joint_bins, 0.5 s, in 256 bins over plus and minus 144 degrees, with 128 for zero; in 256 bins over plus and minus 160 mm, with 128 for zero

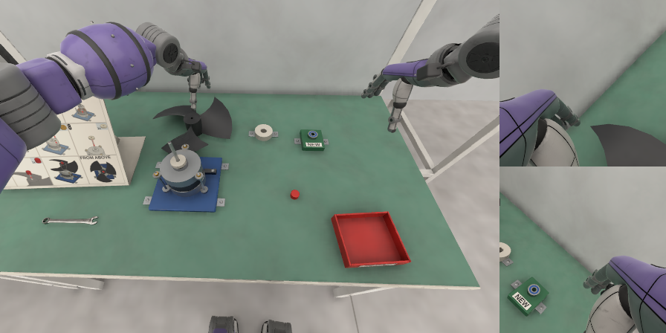R joints 101 66 -88 105 69 -56 33, 528 -265 209, 0 0 -100, 97 23 0, 96, tips 15 -12 123, 21 106 124, 4 106 125, -13 107 122. L joints 91 33 -84 60 68 -47 20, 669 199 119, 0 0 -100, -98 21 0, 69, tips 14 12 123, 15 -101 125, 6 -43 75, -10 -40 66. Torso joints 503. Base. Head 4 55. Camera 115 5 536, 57 4 -82, 8 -100 0

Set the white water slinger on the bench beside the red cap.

128 128 128 128 128 128 128 255 128 128 128 128 128 128 128 128 128 128 128 128 130 131 129 133 128 124 129 111 129 111 121 128 143 126 128 128 128 128 128 128 128 128 128 128 128 128
